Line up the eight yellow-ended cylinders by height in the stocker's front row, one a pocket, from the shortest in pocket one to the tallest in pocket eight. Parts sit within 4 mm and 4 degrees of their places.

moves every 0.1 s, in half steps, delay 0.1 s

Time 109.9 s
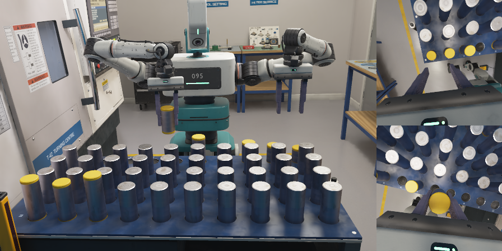C519 R485603553501599483400500494050e414537592 L591598554500600500400500507070e637554609

R606464493498490499500e590476471
R605470495498490499500e591482474
R601480494498492499500e588490477
R595490494501492498500e584498482
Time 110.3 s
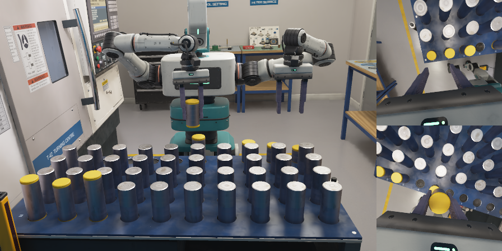C519 R508599551502599483401500487050e435533586 L591598554500600500400500507070e637554609

R584502495501494498500e575504485
R571512495498494499500e563508488
R558526496e553514488
R547538497498496499500e542520489
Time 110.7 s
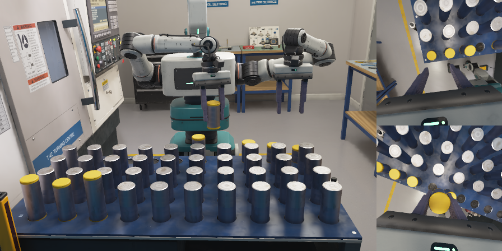C519 R524603550503599483402500483050e450536582 L591598554500600500400500507070e637554609

R535554497e530524487
R523564499501498498500e520526486
R510568501e511528485
R502564501e504526487
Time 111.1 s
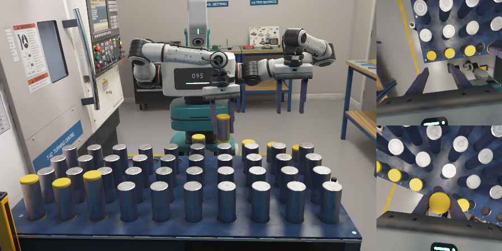C519 R530618549504599484402501481050e455542579 L591598554500600500400500507070e637554609

R497546501e503520491
R499526504e502512494
R499506502e501504498
Re502498501
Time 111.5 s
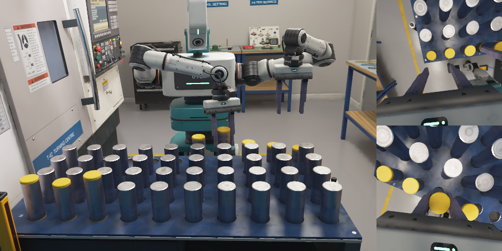C519 R530627549504599484402501481050e456546577 L591598554499600500400499507070e637554609

hold
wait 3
R499490504
hold
hold
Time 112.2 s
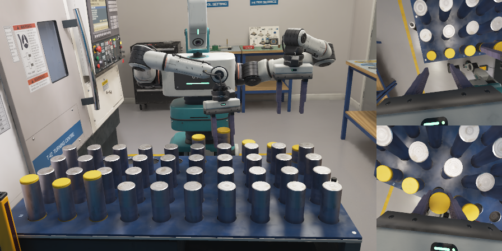C519 R530627550504599483402501481050e456545578 L591598554499600500400499507070e637554609

hold
R499510502
R499530502
R501536504
R501524503
